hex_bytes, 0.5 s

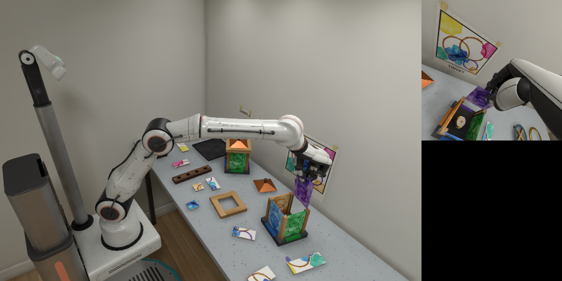R 384 631 793, 6 100 2, 93 -6 35, 0, tips 21 56 176, 35 76 178, 10 75 178, -14 61 80, -31 59 72. Base. Camera 903, 1 51 86, 100 -2 0

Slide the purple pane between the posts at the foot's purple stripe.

7FD7F886A800800800FF6800800800800800800800800800800800800800800800800800800
